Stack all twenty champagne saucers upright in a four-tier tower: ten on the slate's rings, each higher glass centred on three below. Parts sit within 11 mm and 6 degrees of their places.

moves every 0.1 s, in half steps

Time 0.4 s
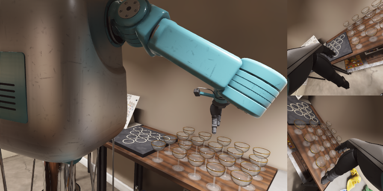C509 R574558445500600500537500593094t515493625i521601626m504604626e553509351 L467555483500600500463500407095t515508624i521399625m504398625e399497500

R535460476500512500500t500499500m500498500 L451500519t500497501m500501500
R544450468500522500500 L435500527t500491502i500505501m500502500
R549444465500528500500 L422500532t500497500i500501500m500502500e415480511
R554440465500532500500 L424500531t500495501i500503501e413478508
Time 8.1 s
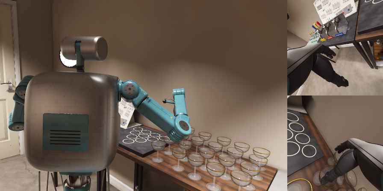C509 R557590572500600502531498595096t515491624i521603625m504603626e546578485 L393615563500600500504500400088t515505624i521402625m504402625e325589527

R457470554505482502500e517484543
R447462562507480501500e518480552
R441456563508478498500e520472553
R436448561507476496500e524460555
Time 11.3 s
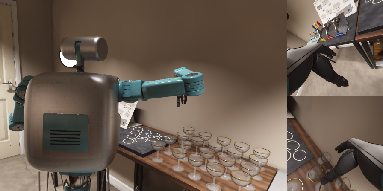C509 R563563567500600500546500589096t515491624i521603625m504603626e555520473 L393615563500600500504500400088t515505624i521402625m504402625e325589527

R513596495498502501500
R515600494
R516600496
R515600494e506514510
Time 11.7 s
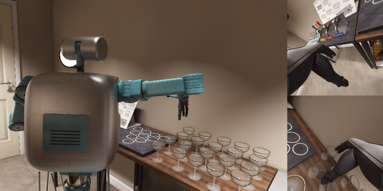C509 R565582566500600499547501588096t515490624i521603625m504603626e555520473 L393615563500600500504500400088t515505624i521402625m504402625e325589527

R515598494e509522516
R513588495
R511574496
R507554496
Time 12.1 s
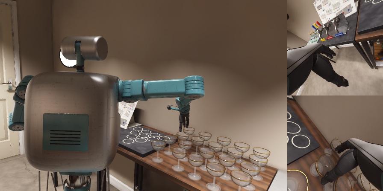C509 R568601565500600499547501588096t515490624i521603625m504603626e557524477 L393615563500600500504500400088t515505624i521402625m504402625e325589527

R505534497
R502516499
hold
hold
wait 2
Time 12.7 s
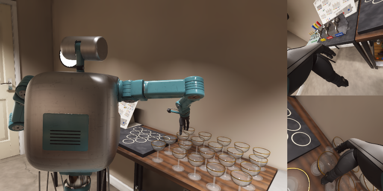C509 R569605565500600499547501588096t515490624i521603625m504603626e558525478 L393615563500600500504500400088t515505624i521402625m504402625e325589527

R499510503t500501500i500499500m500499499
R497522504502500499500t500504501i500497501m500498500
R499528503t500504501m500499500
R498528501t500511502i500493501m500497500
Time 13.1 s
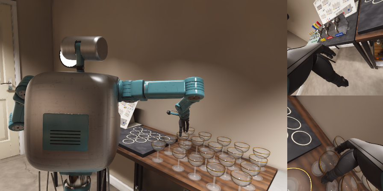C509 R569609565500600500547500588093t515493625i521601626m504602625e558526480 L393615563500600500504500400088t515505624i521402625m504402625e325589527

R500520500t500504500i500496500m500495500
R500510500t500507499i500493499m500490500
R500504500t500495499i500492499m500489500
Rt500506501i500498501m500499500
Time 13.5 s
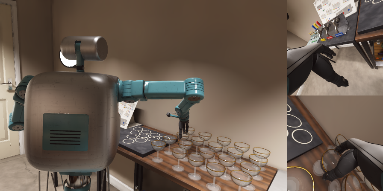C509 R568612565500600500547500588079t515499625i521593626m504592625e558527481 L393615563500600500504500400088t515505624i521402625m504402625e325589527

Rt501518502i500495502m500499500
Rt501528501i499490502m500497500
Rt501523500i499486501
Rt501522499i499482501m500492500
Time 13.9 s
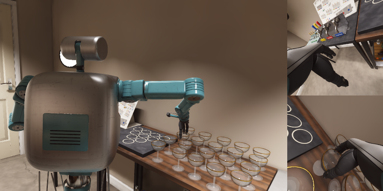C509 R568612565500600500547500588075t516504626i521594626m504593625e558527481 L393615563500600500504500400088t515505624i521402625m504402625e325589527

R500500500m500491500
R498490501t500522499
R495480503i499484500
R483468510500496500500
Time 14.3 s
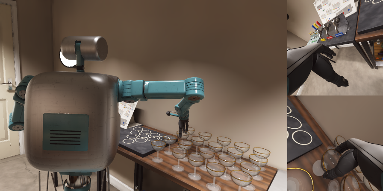C509 R568609566500600500547500589075t515503625i521593626m504592625e558527480 L393615563500600500504500400088t515505624i521402625m504402625e325589527

R468460520500494500500
R450460533500490500500
R431468545500486500500
R419476555500484500500
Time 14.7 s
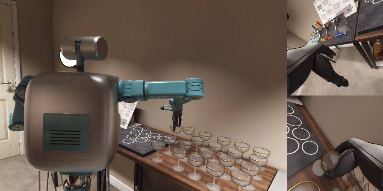C509 R556602574500600500539500592074t515503625i521593626m504592625e559527483 L393615563500600500504500400088t515505624i521402625m504402625e325589527

R413482558500480500500
R412486559500478500500
R412490559500476500500
R412492559500474500500
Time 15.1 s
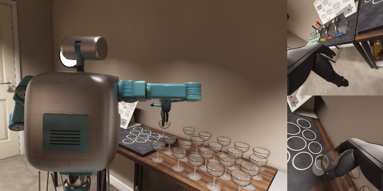C509 R539600585501600500525500597074t515503625i521593626m504592625e560532495 L393615563500600500504500400088t515505624i521402625m504402625e325589527

R410496560500474500500
R410500560501476502500
R412502559501476502500
R411504557500476500500
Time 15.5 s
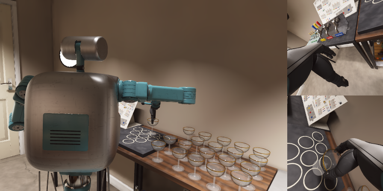C509 R517600599500600500505500600074t515503625i521593626m504592625e558539512 L393615563500600500504500400088t515505624i521402625m504402625e325589527

R412506559500478500500e474524584
R413510558500480500500
R417510556502482499500
R426510548503486501500
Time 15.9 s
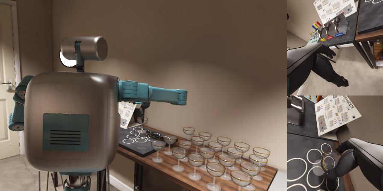C509 R501601609501600500492500600074t515503625i521593626m504592625e551545530 L393615563500600500504500400088t515505624i521402625m504402625e325589527

R440508541501490502500
R458504528
R473502517
R488500507
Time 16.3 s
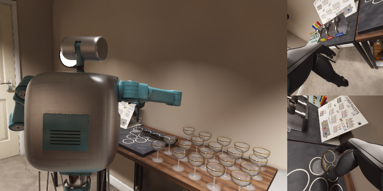C509 R491603616500600500487500599074t515503625i521593626m504592625e545548539 L393615563500600500504500400088t515505624i521402625m504402625e325589527

R497500502
R500500500
hold
R497500499
R492506502503500496500
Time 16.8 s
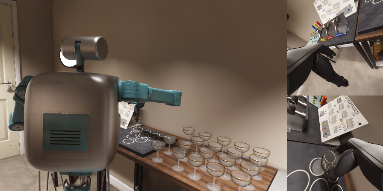C509 R491603616500600500487500599074t515503625i521593626m504592625e545548539 L393615563500600500504500400088t515505624i521402625m504402625e325589527

R485512506503500494500
R485512506
R490512503499500498500t500517500i499489501m501495500
R496508500499500498500t500506500i500496500m500498500
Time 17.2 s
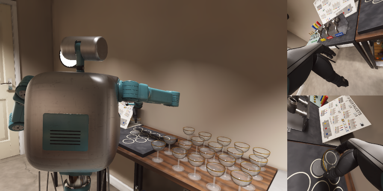C509 R488605617503600501487499599074t515503625i521593626m504592625e543550541 L393615563500600500504500400088t515505624i521402625m504402625e325589527

R498504501t500499500i500501500m500501500
Rt500499500i500501500m500501500
Rt500499500i500502500m500502500
R502500499t500499500i500502500m500503500
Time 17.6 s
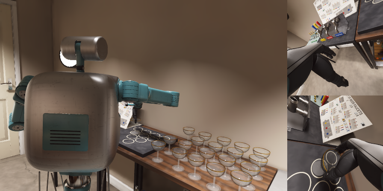C509 R488606617503600501487499599080t515500625i521595626m504594626e542550542 L393615563500600500504500400088t515505624i521402625m504402625e325589527

Rt500495500i500504500m500507500
Rt500491499i500505500m500508500
Ri500505500
Ri500503499
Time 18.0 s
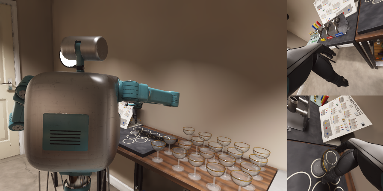C509 R488606617503600501487499599096t515492624i522602625m503602626e542550542 L393615563500600500504500400088t515505624i521402625m504402625e325589527

hold
R509492500t500499500
R522484502i500504499m501501500
R545484502
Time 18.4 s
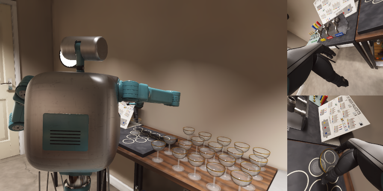C509 R491604617503600501487499599096t515490624i521601626m504603626e543549541 L393615563500600500504500400088t515505624i521402625m504402625e325589527

R568488503
R590494505499502503500
R603498504e529480458
R608500504e526480460
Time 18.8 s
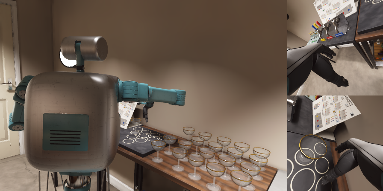C509 R511603618502600500488500599096t515490624i521604625m504603626e549546533 L393615563500600500504500400088t515505624i521402625m504402625e325589527

R608502504501504502500e522484462
R607504499
R607504495498504501500
R608502488498504501500
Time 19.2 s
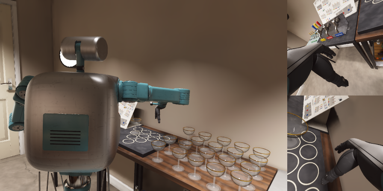C509 R533604618501600500491500600096t515490624i521604625m504603626e553543526 L393615563500600500504500400088t515505624i521402625m504402625e325589527

R605502478501504502500
R600504466501504502500
R598504459
R594504452500502500500
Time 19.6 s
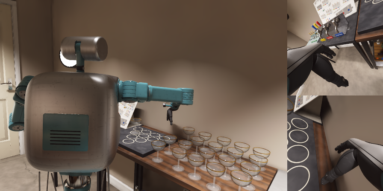C509 R555604611500600500493500600096t515490624i521604625m504603626e557541517 L393615563500600500504500400088t515505624i521402625m504402625e325589527

R592502448500504500500
R592502444
R590504445
R581504452500502500500
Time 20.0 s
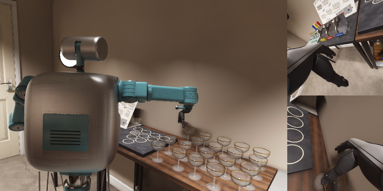C509 R575605599500600500495500600096t515490624i521604625m504603626e559539509 L393615563500600500504500400088t515505624i521402625m504402625e325589527

R570502458
R551502469
R535500480
R516502491
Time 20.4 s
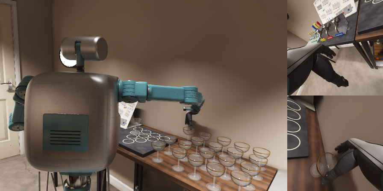C509 R585605593500600501496499600096t515490624i521604625m504603626e559538507 L393615563500600500504500400088t515505624i521402625m504402625e325589527

hold
hold
R500500500
R500502500t500501501i500498501m500498500
R497510499499502498500t500505502m500499500
